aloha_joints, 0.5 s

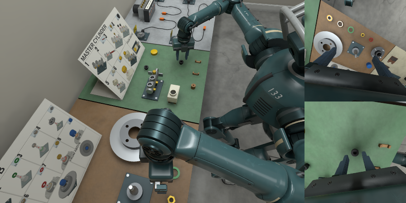R joints 123 77 -121 114 -83 88 121, 386 -368 851, 0 0 -100, -100 -9 0, 40. L joints 139 34 -124 60 -54 107 -160, 507 305 1110, 0 0 -100, 0 100 0, 110. Torso joints 252. Base. Camera 501 428 1593, 6 -55 -83, -100 -2 -6
[2.423, 0.587, -2.167, 1.055, -0.949, 1.862, -2.794, 1.00, 2.148, 1.338, -2.116, 1.996, -1.447, 1.532, 2.106, 0.37, 0.252, 0.000, 0.000, 0.000]

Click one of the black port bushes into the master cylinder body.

[2.424, 0.587, -2.167, 1.056, -0.949, 1.862, -2.793, 1.00, 2.104, 1.328, -2.132, 1.990, -1.472, 1.488, 2.110, 0.37, 0.252, 0.000, 0.000, 0.000]
